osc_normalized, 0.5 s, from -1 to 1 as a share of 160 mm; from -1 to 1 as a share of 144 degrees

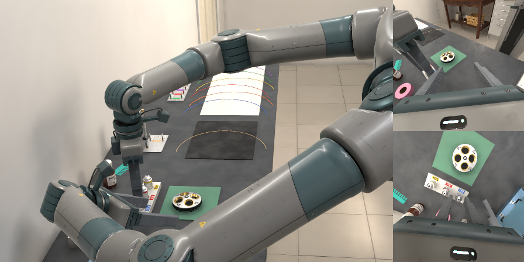R 666 58 906, 0 0 -100, -48 88 0, 37. L 575 144 926, -39 -75 -53, -89 46 0, 97. Base. Camera 85 1085 1650, 33 -83 -45, -94 -34 -7

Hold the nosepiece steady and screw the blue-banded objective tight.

[-0.001, 0.003, -0.104, 0.000, 0.001, 0.001, 0.51, 0.000, 0.000, 0.000, 0.000, 0.000, 0.000, -0.51, 0.000, 0.000, 0.000]
